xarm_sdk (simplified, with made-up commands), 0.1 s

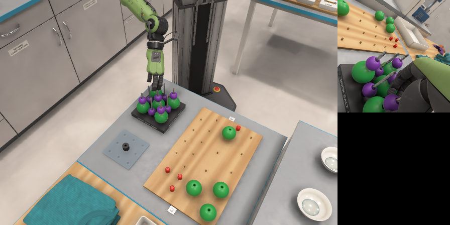R 339 -382 88, 2 -19 -98, 97 -25 7, 23, tips 15 28 124, 24 67 125, 6 67 125, -10 43 56. Base. Camera 1054 -571 843, -59 20 -79, 33 94 0
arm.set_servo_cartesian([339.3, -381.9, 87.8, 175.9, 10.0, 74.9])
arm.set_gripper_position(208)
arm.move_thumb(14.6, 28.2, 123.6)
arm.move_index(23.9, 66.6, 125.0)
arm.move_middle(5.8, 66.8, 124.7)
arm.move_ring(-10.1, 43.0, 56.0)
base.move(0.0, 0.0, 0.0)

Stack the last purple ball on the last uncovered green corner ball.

arm.set_servo_cartesian([338.8, -382.3, 83.1, 175.9, 9.8, 75.3])
arm.set_gripper_position(222)
arm.move_thumb(14.6, 26.6, 123.8)
arm.move_index(23.9, 68.3, 125.2)
arm.move_middle(5.8, 68.5, 124.9)
arm.move_ring(-10.0, 42.2, 56.5)
